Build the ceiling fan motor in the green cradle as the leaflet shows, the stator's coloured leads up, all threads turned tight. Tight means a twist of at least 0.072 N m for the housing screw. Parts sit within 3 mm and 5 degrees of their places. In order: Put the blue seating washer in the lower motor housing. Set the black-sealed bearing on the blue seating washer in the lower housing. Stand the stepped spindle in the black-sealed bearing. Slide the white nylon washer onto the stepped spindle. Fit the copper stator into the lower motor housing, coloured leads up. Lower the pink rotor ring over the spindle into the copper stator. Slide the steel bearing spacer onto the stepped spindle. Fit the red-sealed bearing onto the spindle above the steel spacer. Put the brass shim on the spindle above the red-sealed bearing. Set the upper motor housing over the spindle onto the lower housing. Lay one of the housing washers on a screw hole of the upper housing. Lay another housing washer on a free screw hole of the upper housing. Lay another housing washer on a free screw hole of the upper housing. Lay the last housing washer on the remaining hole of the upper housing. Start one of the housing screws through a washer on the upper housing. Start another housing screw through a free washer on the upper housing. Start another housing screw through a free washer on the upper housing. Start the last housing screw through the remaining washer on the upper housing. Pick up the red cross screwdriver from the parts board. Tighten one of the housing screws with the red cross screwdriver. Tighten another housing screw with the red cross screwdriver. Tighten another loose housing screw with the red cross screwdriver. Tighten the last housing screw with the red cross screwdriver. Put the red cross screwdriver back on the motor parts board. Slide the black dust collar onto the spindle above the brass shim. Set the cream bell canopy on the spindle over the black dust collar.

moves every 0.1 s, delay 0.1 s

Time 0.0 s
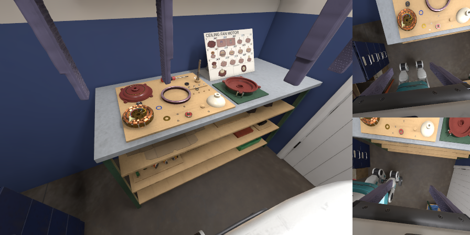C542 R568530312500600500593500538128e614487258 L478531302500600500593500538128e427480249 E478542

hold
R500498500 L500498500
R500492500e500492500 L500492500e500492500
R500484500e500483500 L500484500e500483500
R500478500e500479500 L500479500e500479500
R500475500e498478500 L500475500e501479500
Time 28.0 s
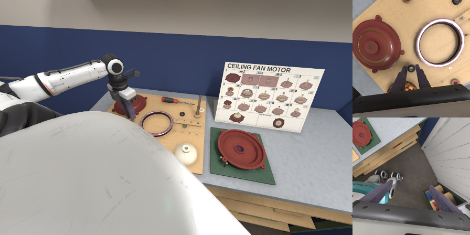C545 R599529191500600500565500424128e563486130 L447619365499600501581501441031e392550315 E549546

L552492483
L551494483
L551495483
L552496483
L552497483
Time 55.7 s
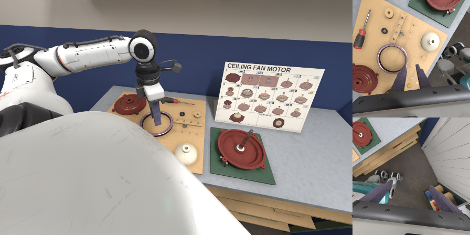C545 R599528191500600500565500424128e563486130 L473597339501600500541500409032e398546324 E549546

L448512508500497501500e469516454
L448514508500497501500e472502453
L448515509500497501500e476496454
L447515509501497502500
L448516508
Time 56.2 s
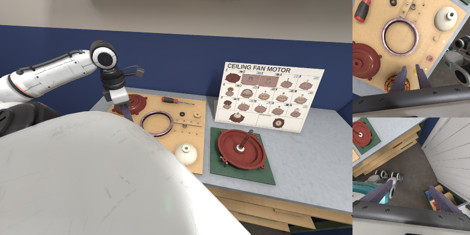C545 R599529191500600500565500424128e563486130 L445605343501600499546499411032e383550298 E549546

L450517508500498501500e491504465
L450518508500497501500e494505469
L451517508500497501500e496505474
L458514506500497501500
L469511505
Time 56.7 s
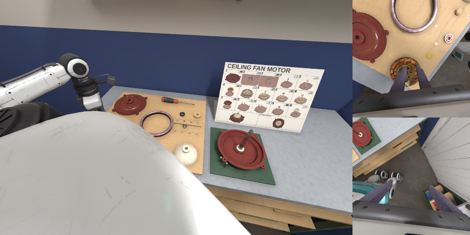C545 R599529191500600500565500424128e563486130 L417614347500600499550499413032e380552282 E549546

L483506503
L495502501
hold
hold
hold
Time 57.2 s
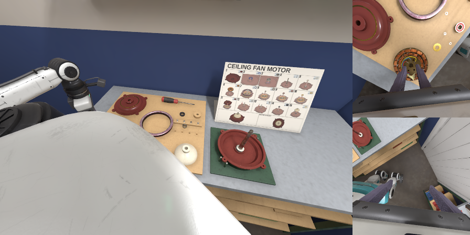C545 R599529191500600500565500424128e563486130 L411616348500600500551500414032e380552280 E549546

hold
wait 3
L501510499500499500500
L501518498
L501517499
L500512500501500500538
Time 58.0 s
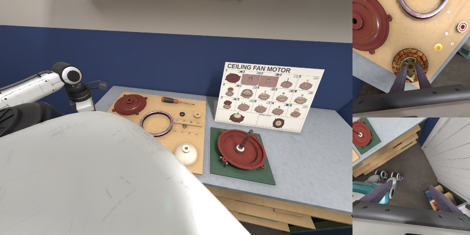C545 R599529191500600500565500424128e563486130 L411621347500600499552500414032e380552280 E549546

L500507500
Le501505499
hold
hold
hold
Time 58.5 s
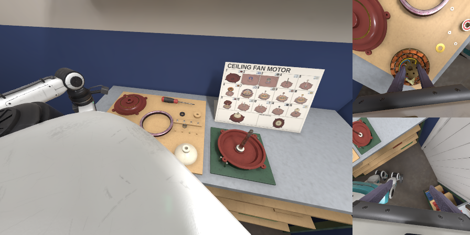C545 R599529191500600500565500424128e563486130 L411624347500600500552500414040e380554279 E549546

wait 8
L501491500
L503481500
L511477499500506500500
L521480497500513500500
L527482497501516500500e501499510
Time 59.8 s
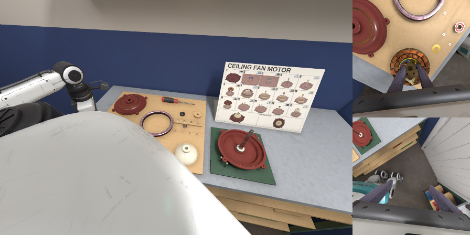C545 R599528191500600500565500424128e563486130 L416617346500600499543500410040e380551281 E549546

L529483496501517500500
L530483496500518500500
L530483495500518500500
L530483495500518500500
L529483496500518500500e504499520
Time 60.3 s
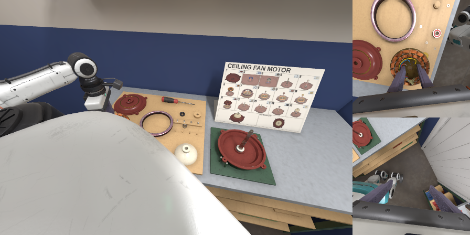C545 R599529191500600500565500424128e563486130 L432610344499600500510500400040e381549290 E549546

L530483496500518499500
L530483495500518499500
L530484495501518500500
L530485496501517500500
L531485495500517500500
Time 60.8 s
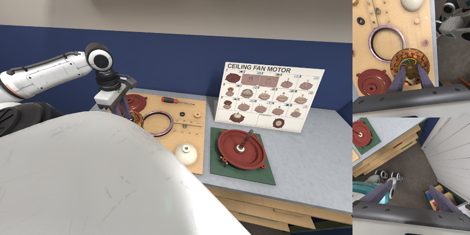C545 R599529191500600500565500424128e563486130 L449603342500600500475500403040e386547304 E549546

L531485495500518499500
L531486496500518499500e517497529
L531487496500517500500
L531488496501517500500
L531488494501518499500
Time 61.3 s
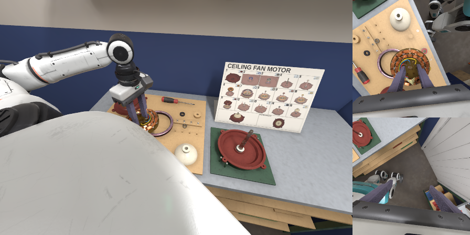C545 R599529191500600500565500424128e563486130 L466598340499600500443499418040e395543320 E549546

L531488494500518499500
L531489495500518500500
L532490496501518500500
L532490495500517499500
L532490495500517499500
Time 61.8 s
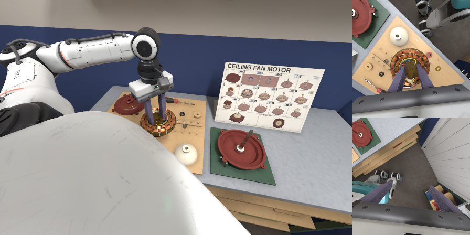C545 R599529191500600500565500424128e563486130 L484594337499600500418499442040e410537335 E549546

L532490495500518499500
L532490495500518499500
L531490495501517500500
L531490495501517500500
L532490495500518499500e532488511
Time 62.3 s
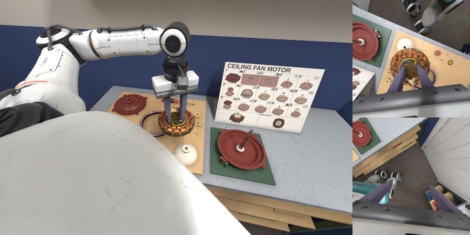C545 R599529191500600500565500424128e563486130 L501591334499600500404499473040e428532345 E549546

L532489495500518499500e530488509
L532489495501517499500e532488507
L532490495501517499500
L532490495500518499500
L531490495500518499500
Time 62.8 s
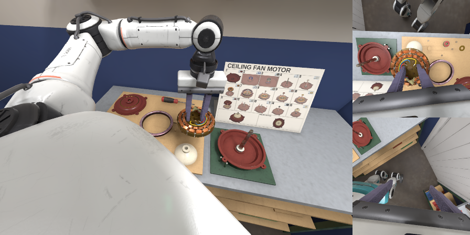C545 R599529191500600500565500424128e562486130 L519588332499600500400499509040e447526348 E549546

L531490495500517499500
L531490495500517499500
L531490495500518500500
L531491495501518500500
L530491495501517499500
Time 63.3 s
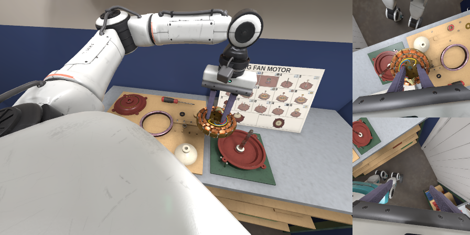C545 R599529191500600500565500424128e562486130 L537585329499600500409499542040e465524348 E549546

L529492496500517499500
L528493496500518499500e524495494
L530494495500518499500e527495492
L533494494500517499500e530497490
L534496494500517499500e532498488
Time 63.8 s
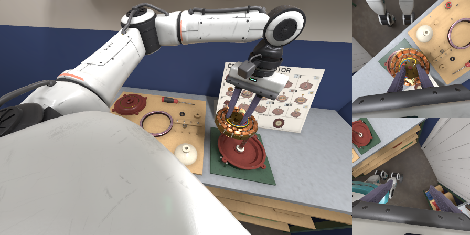C545 R599529191500600500565500424128e562486130 L554584327499600500429500571040e482523344 E549546

L533498495500517499500
L527499496500514499500
L520498496501511499500
L510497498501506499500
hold
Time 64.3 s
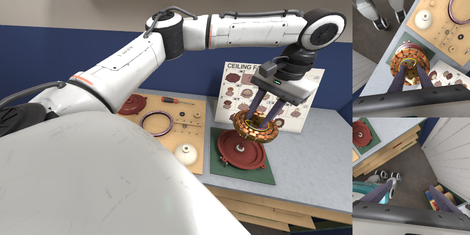C545 R599529191500600500565500424128e562486130 L567585325500600500449500586040e494524339 E549546

L499495500
hold
hold
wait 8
L499502499
L499508499
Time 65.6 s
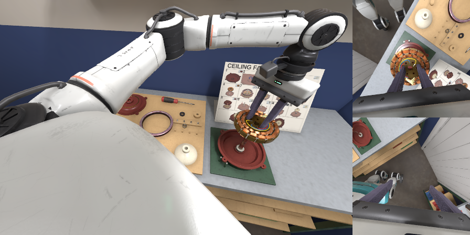C545 R599529191500600500565500424128e562486130 L567585325500600500448500586040e493524339 E549546

L499512500
L500513500
L499521499
L500528499e501510501
L500529499
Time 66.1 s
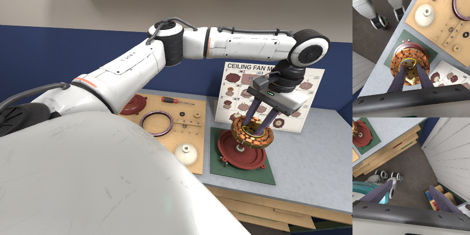C545 R599529191500600500565500424128e562486130 L567597325500600500448500586040e493530340 E549546

L500523499
L499514499
L500505499
L500499499
hold
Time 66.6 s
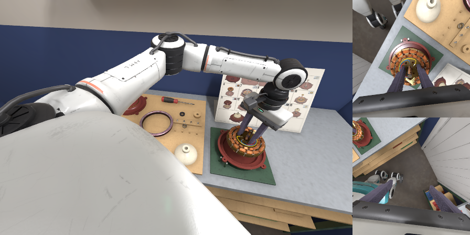C545 R599529191500600500565500424128e562486130 L567609325500600500448500586040e493535340 E549546

hold
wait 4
L500506500
L500517500
L499521499
L499517499
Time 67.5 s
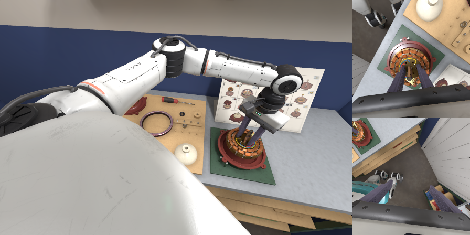C545 R599529191500600500565500424128e562486130 L567615325500600500448500586040e494539340 E549546

L499511499
L500506499500500500490
hold
L500500500
hold
